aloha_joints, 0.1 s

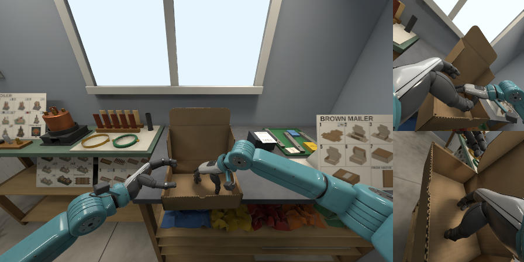R joints 83 30 -72 96 67 -62 8, 570 -43 817, 0 -1 -100, 58 82 -1, 72, tips 15 4 125, 21 93 125, 4 89 124. L joints 33 46 -32 125 47 -20 92, 522 77 937, 11 -99 -8, -99 -11 0, 76, tips 15 -1 125, 21 -92 125, 4 -93 125. Torso joints 180. Base. Head 0 29. Camera 215 0 1259, 88 0 -48, 0 -100 0
[0.569, 0.809, -0.566, 2.175, 0.814, -0.358, 1.602, 0.80, 0.015, -0.001, 0.125, 0.021, -0.092, 0.125, 0.004, -0.093, 0.125, 1.440, 0.519, -1.261, 1.672, 1.163, -1.078, 0.135, 0.75, 0.015, 0.004, 0.125, 0.021, 0.093, 0.125, 0.004, 0.089, 0.124, 0.180, 0.000, 0.000, 0.000, -0.001, 0.501]

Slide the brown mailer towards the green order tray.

[0.576, 0.810, -0.570, 2.171, 0.820, -0.358, 1.600, 0.79, 0.016, -0.001, 0.124, 0.021, -0.092, 0.125, 0.004, -0.093, 0.125, 1.429, 0.515, -1.274, 1.654, 1.165, -1.082, 0.126, 0.77, 0.015, 0.002, 0.125, 0.021, 0.091, 0.125, 0.004, 0.091, 0.126, 0.179, 0.000, 0.000, 0.000, -0.001, 0.501]
